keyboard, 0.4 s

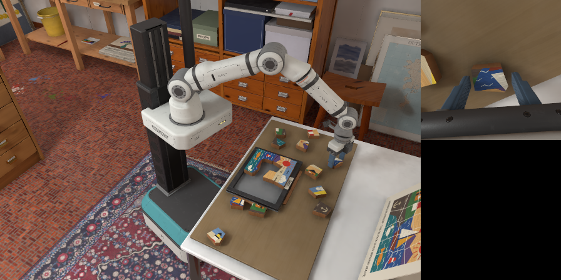R 490 1039 1060, 0 100 0, 79 0 61, 63. Base. Camera 1078, -3 65 76, 100 4 0

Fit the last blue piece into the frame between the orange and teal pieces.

> x25
